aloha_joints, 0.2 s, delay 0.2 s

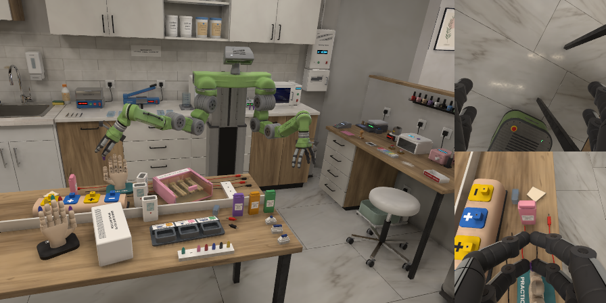R joints 52 41 60 16 10 -101 153, 437 -794 233, 3 -62 -78, -100 -4 -1, 0, tips 19 -6 146, 18 7 146, -18 8 147, -18 -8 147. L joints 12 -12 92 47 124 146 -132, 542 282 141, 27 2 -96, 45 -89 10, 126, tips 18 74 147, 18 -74 147, -18 -74 147, -18 74 147. Torso joints 620. Base. Camera 1943 -569 836, -89 25 -38, 25 97 5
[0.203, -0.216, 1.613, 0.824, 2.157, 2.546, -2.299, 1.00, 0.018, 0.074, 0.147, 0.018, -0.074, 0.147, -0.018, -0.074, 0.147, -0.018, 0.074, 0.147, 0.903, 0.716, 1.039, 0.284, 0.177, -1.764, 2.674, 0.00, 0.019, -0.006, 0.146, 0.018, 0.007, 0.146, -0.018, 0.008, 0.147, -0.018, -0.008, 0.147, 0.620, 0.000, 0.000, 0.000]

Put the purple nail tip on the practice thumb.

[0.203, -0.216, 1.612, 0.825, 2.157, 2.546, -2.298, 1.00, 0.018, 0.074, 0.147, 0.018, -0.074, 0.147, -0.018, -0.074, 0.147, -0.018, 0.074, 0.147, 0.902, 0.615, 1.037, 0.327, 0.129, -1.678, 2.659, 0.00, 0.019, -0.005, 0.145, 0.018, 0.003, 0.144, -0.018, 0.002, 0.144, -0.018, -0.002, 0.144, 0.620, 0.000, 0.000, 0.000]
